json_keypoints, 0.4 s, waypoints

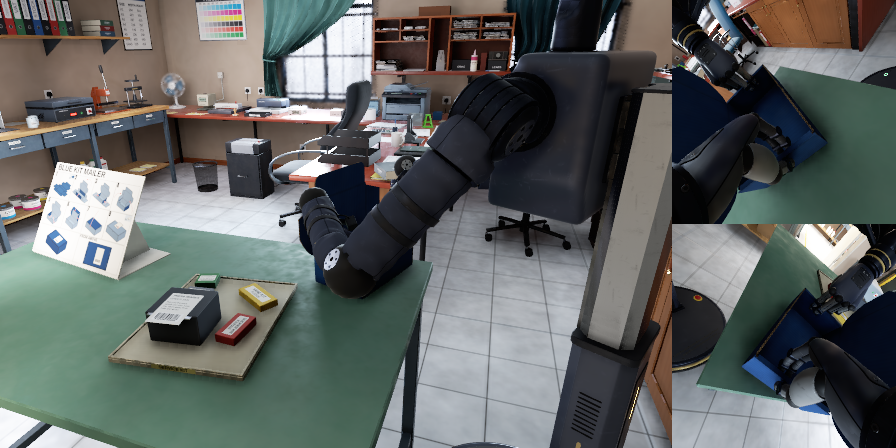R 494 -96 884, 2 -10 -99, -18 98 -11, 5, tips 15 38 124, 23 58 125, 6 57 124, -10 43 56, -22 42 51. L 470 142 884, 0 10 -99, -3 99 10, 5, tips 15 -36 124, 24 -56 126, 6 -55 125, -10 -43 56, -22 -42 51. Base. Camera -256 871 1425, 67 -64 -37, -70 -72 -1
{"right": {"points": [491.7, -83.3, 1003.6, 496.7, -108.0, 885.7, 492.2, -83.4, 883.0], "thumb": [14.7, 37.7, 123.6], "index": [23.0, 58.5, 124.8], "middle": [5.9, 57.1, 124.1], "ring": [-9.6, 42.8, 55.6], "little": [-22.1, 42.2, 50.6]}, "left": {"points": [470.0, 129.5, 1003.1, 470.0, 154.0, 885.0, 470.7, 129.3, 882.4], "thumb": [15.1, -35.6, 124.1], "index": [24.1, -56.0, 125.9], "middle": [6.3, -54.7, 125.4], "ring": [-9.9, -42.8, 55.5], "little": [-21.9, -41.8, 50.6]}, "base": [0.0, 0.0, 0.000]}

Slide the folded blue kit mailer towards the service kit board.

{"right": {"points": [494.0, -69.9, 1000.9, 499.1, -92.0, 882.7, 495.1, -72.6, 880.6], "thumb": [15.0, 51.4, 118.5], "index": [22.0, 51.4, 122.3], "middle": [5.6, 50.5, 121.3], "ring": [-9.7, 43.0, 55.6], "little": [-21.8, 42.2, 50.5]}, "left": {"points": [468.2, 141.9, 999.8, 466.9, 164.1, 881.4, 468.0, 144.2, 879.4], "thumb": [16.0, -53.5, 117.3], "index": [22.3, -47.2, 122.3], "middle": [5.8, -47.9, 122.6], "ring": [-10.0, -43.0, 55.2], "little": [-21.5, -41.8, 50.7]}}
